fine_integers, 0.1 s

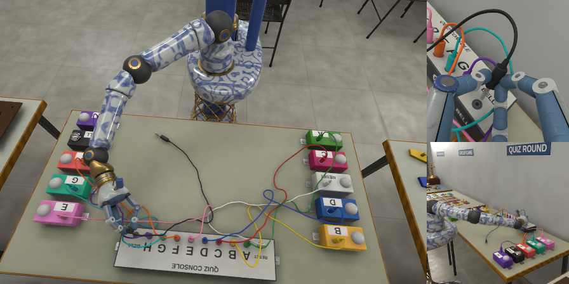R 766 -213 123, 81 56 -18, 57 -82 -1, 8, tips 0 -17 146, 7 8 142, -5 8 143. Base. Camera 857 23 844, -49 -1 -87, -7 100 3
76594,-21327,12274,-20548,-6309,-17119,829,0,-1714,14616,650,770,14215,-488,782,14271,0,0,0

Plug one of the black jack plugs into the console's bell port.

76702,-21324,12045,-20554,-6314,-17116,41,0,2,13747,-350,-238,13416,712,-418,13371,1,-5,0
